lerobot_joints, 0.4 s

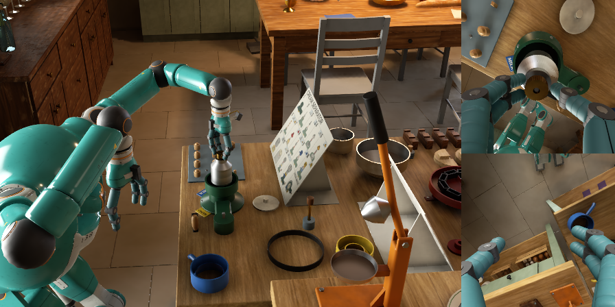R joints 130 81 -55 118 128 -111 -3, 357 -203 1114, 0 1 -100, 17 99 1, 86, tips 0 -53 145, 12 51 147, -12 51 147. L joints 91 97 -53 110 -76 96 -8, 449 371 947, -2 0 -100, 69 -72 -1, 32, tips 0 25 145, 12 -24 147, -12 -24 147. Torso joints 387. Base. Camera 808 -1148 1871, -18 84 -51, 98 20 -2
{"right_j1.pos": 129.9, "right_j2.pos": 80.9, "right_j3.pos": -55.2, "right_j4.pos": 117.8, "right_j5.pos": 128.0, "right_j6.pos": -111.2, "right_j7.pos": -2.8, "right_grip.pos": 68, "right_thumb_x.pos": 0.0, "right_thumb_y.pos": -52.5, "right_thumb_z.pos": 145.4, "right_index_x.pos": 11.5, "right_index_y.pos": 50.9, "right_index_z.pos": 146.9, "right_middle_x.pos": -11.5, "right_middle_y.pos": 50.7, "right_middle_z.pos": 146.6, "left_j1.pos": 91.3, "left_j2.pos": 97.4, "left_j3.pos": -52.6, "left_j4.pos": 110.0, "left_j5.pos": -76.0, "left_j6.pos": 96.0, "left_j7.pos": -7.7, "left_grip.pos": 25, "left_thumb_x.pos": 0.0, "left_thumb_y.pos": 24.9, "left_thumb_z.pos": 145.5, "left_index_x.pos": 11.5, "left_index_y.pos": -23.7, "left_index_z.pos": 146.9, "left_middle_x.pos": -11.5, "left_middle_y.pos": -23.8, "left_middle_z.pos": 146.6, "t1.pos": 386.8, "forward.pos": 0.0, "left.pos": 0.0, "turn_left.pos": 0.0}

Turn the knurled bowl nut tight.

{"right_j1.pos": 129.9, "right_j2.pos": 80.9, "right_j3.pos": -55.2, "right_j4.pos": 117.8, "right_j5.pos": 128.0, "right_j6.pos": -111.2, "right_j7.pos": -2.8, "right_grip.pos": 69, "right_thumb_x.pos": 0.0, "right_thumb_y.pos": -52.2, "right_thumb_z.pos": 145.5, "right_index_x.pos": 11.5, "right_index_y.pos": 51.8, "right_index_z.pos": 146.8, "right_middle_x.pos": -11.5, "right_middle_y.pos": 51.1, "right_middle_z.pos": 146.6, "left_j1.pos": 90.8, "left_j2.pos": 97.9, "left_j3.pos": -52.4, "left_j4.pos": 109.3, "left_j5.pos": -74.9, "left_j6.pos": 95.5, "left_j7.pos": 44.6, "left_grip.pos": 25, "left_thumb_x.pos": 0.0, "left_thumb_y.pos": 25.0, "left_thumb_z.pos": 145.4, "left_index_x.pos": 11.5, "left_index_y.pos": -23.6, "left_index_z.pos": 146.9, "left_middle_x.pos": -11.5, "left_middle_y.pos": -24.2, "left_middle_z.pos": 146.5, "t1.pos": 386.8, "forward.pos": 0.1, "left.pos": 0.3, "turn_left.pos": 0.0}
